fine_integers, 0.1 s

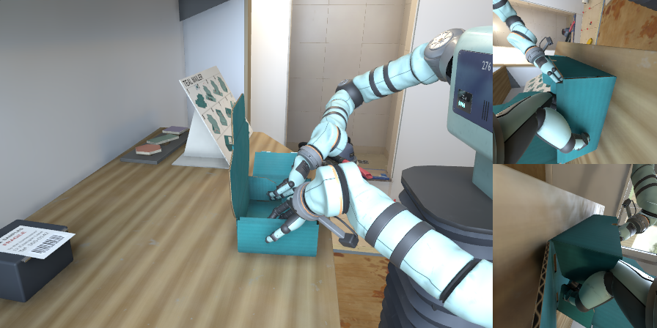R 476 -66 24, 78 -6 -62, 4 100 -4, 0, tips 13 30 103, 17 39 104, 4 40 103. L 469 137 41, 65 0 -76, 0 100 0, 25, tips 13 -21 103, 17 -61 104, 3 -56 104. Base. Camera 446 764 416, 11 -93 -35, -99 -12 0
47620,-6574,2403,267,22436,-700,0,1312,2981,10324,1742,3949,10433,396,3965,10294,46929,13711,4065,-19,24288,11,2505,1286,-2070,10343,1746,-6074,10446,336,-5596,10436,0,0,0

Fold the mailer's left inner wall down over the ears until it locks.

47615,-6603,2118,259,22276,-687,26,1597,5393,9144,1538,2019,9291,430,3482,10057,46999,13962,3564,-43,24141,94,643,1379,-2853,10252,1740,-5478,10400,336,-5098,10386,-1,9,1
